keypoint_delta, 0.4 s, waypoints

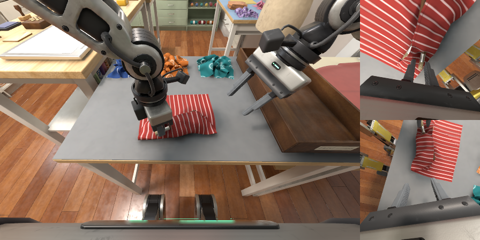R 157 238 243, -43 91 0, -45 -22 87, 55. L -60 309 207, 0 100 0, 43 0 -90, 23. Base. Head 0 53. Camera 347, 0 80 61, 100 0 0

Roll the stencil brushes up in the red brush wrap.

R500500500 L500508500497499502501500494
